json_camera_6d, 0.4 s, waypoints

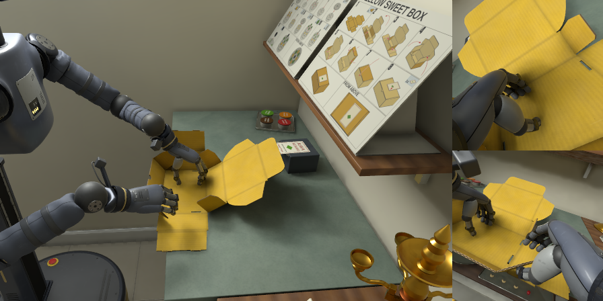R -183 152 972, 18 46 87, 94 -33 -2, 42, tips 13 18 124, 22 74 125, 4 74 125, -12 75 122, -27 77 109. L -123 102 1147, 0 91 41, -100 2 -6, 53, tips 15 -13 124, 21 -80 125, 4 -81 125, -13 -81 121, -28 -83 110. Base. Camera 717, 4 -85 -53
{"right": {"position": [-0.183, 0.152, 0.972], "rotation": [-0.278, -0.823, 0.496, 0.943, -0.331, -0.020], "gripper": 0.042, "thumb": [0.013, 0.018, 0.124], "index": [0.022, 0.074, 0.125], "middle": [0.004, 0.074, 0.125], "ring": [-0.012, 0.075, 0.122], "little": [-0.027, 0.077, 0.109]}, "left": {"position": [-0.123, 0.102, 1.147], "rotation": [0.062, 0.406, -0.912, -0.998, 0.024, -0.057], "gripper": 0.053, "thumb": [0.015, -0.013, 0.124], "index": [0.021, -0.080, 0.125], "middle": [0.004, -0.081, 0.125], "ring": [-0.013, -0.081, 0.121], "little": [-0.028, -0.083, 0.110]}, "base": [0.000, 0.000, 0.000]}

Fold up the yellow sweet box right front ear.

{"right": {"position": [-0.171, 0.125, 1.005], "rotation": [-0.281, -0.821, 0.497, 0.956, -0.282, 0.076], "gripper": 0.038, "thumb": [0.016, 0.020, 0.124], "index": [0.021, 0.074, 0.125], "middle": [0.004, 0.074, 0.125], "ring": [-0.012, 0.076, 0.121], "little": [-0.027, 0.077, 0.109]}, "left": {"position": [-0.126, 0.113, 1.155], "rotation": [0.072, 0.406, -0.911, -0.997, 0.002, -0.079], "gripper": 0.038, "thumb": [0.015, -0.015, 0.125], "index": [0.021, -0.080, 0.125], "middle": [0.003, -0.075, 0.126], "ring": [-0.013, -0.081, 0.121], "little": [-0.028, -0.083, 0.110]}, "base": [0.000, 0.000, 0.000]}
